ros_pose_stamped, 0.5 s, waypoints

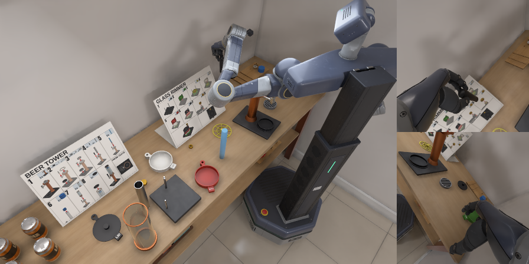R 339 -259 171, 0 0 -100, 57 82 0, 89, tips 15 -5 124, 24 99 125, 6 99 126, -10 40 66, -21 40 59. L 416 380 380, 0 0 -100, -97 -25 0, 14, tips 15 -32 124, 24 -61 125, 5 -61 125, -10 -43 56, -22 -42 51. Base. Camera -706 812 1196, 63 -17 -76, -26 -96 0
right_pose: {position: {x: 0.3390, y: -0.2587, z: 0.1710}, orientation: {x: 0.300, y: 0.954, z: -0.001, w: 0.001}}
right_gripper: {position: 0.0889}
right_thumb: {thumb_x: 0.0151, thumb_y: -0.0052, thumb_z: 0.1242}
right_index: {index_x: 0.0238, index_y: 0.0988, index_z: 0.1252}
right_middle: {middle_x: 0.0063, middle_y: 0.0985, middle_z: 0.1258}
right_ring: {ring_x: -0.0101, ring_y: 0.0403, ring_z: 0.0658}
right_little: {little_x: -0.0211, little_y: 0.0395, little_z: 0.0595}
left_pose: {position: {x: 0.4162, y: 0.3797, z: 0.3804}, orientation: {x: 0.791, y: -0.611, z: 0.001, w: 0.000}}
left_gripper: {position: 0.0144}
left_thumb: {thumb_x: 0.0149, thumb_y: -0.0319, thumb_z: 0.1240}
left_index: {index_x: 0.0242, index_y: -0.0611, index_z: 0.1248}
left_middle: {middle_x: 0.0048, middle_y: -0.0614, middle_z: 0.1248}
left_ring: {ring_x: -0.0100, ring_y: -0.0432, ring_z: 0.0557}
left_little: {little_x: -0.0218, little_y: -0.0417, little_z: 0.0507}
base: {forward: 0.0000, left: 0.0000, turn_left: 0.000}

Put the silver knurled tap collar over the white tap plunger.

right_pose: {position: {x: 0.3391, y: -0.2588, z: 0.1709}, orientation: {x: 0.300, y: 0.954, z: -0.001, w: 0.001}}
right_gripper: {position: 0.0887}
right_thumb: {thumb_x: 0.0151, thumb_y: -0.0052, thumb_z: 0.1243}
right_index: {index_x: 0.0237, index_y: 0.0993, index_z: 0.1252}
right_middle: {middle_x: 0.0063, middle_y: 0.0988, middle_z: 0.1258}
right_ring: {ring_x: -0.0101, ring_y: 0.0403, ring_z: 0.0653}
right_little: {little_x: -0.0208, little_y: 0.0396, little_z: 0.0595}
left_pose: {position: {x: 0.4164, y: 0.3794, z: 0.3805}, orientation: {x: 0.791, y: -0.611, z: 0.001, w: 0.000}}
left_gripper: {position: 0.0006}
left_thumb: {thumb_x: 0.0175, thumb_y: -0.0640, thumb_z: 0.1099}
left_index: {index_x: 0.0210, index_y: -0.0453, index_z: 0.1186}
left_middle: {middle_x: 0.0050, middle_y: -0.0454, middle_z: 0.1169}
left_ring: {ring_x: -0.0103, ring_y: -0.0427, ring_z: 0.0560}
left_little: {little_x: -0.0214, little_y: -0.0416, little_z: 0.0510}
base: {forward: 0.0092, left: -0.0036, turn_left: 0.316}
